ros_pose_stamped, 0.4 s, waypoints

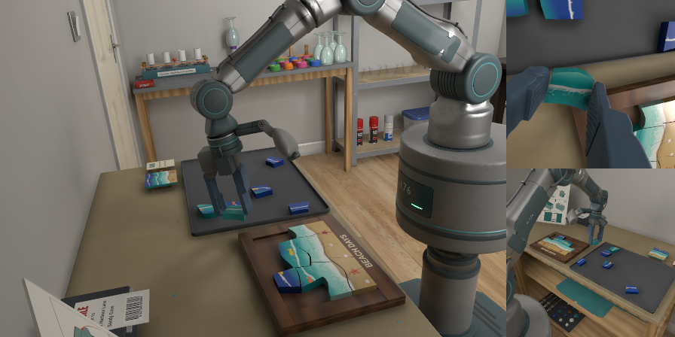R 659 77 67, -17 8 -98, -86 47 18, 44. Base. Camera 856 877 515, -25 -88 -40, -95 30 -8
pose: {position: {x: 0.6590, y: 0.0772, z: 0.0667}, orientation: {x: 0.510, y: -0.855, z: -0.077, w: 0.052}}
gripper: {position: 0.0441}
base: {forward: 0.0000, left: 0.0000, turn_left: 0.000}

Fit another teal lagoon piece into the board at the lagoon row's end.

pose: {position: {x: 0.6077, y: 0.1698, z: 0.0649}, orientation: {x: 0.116, y: -0.989, z: -0.089, w: 0.011}}
gripper: {position: 0.0393}
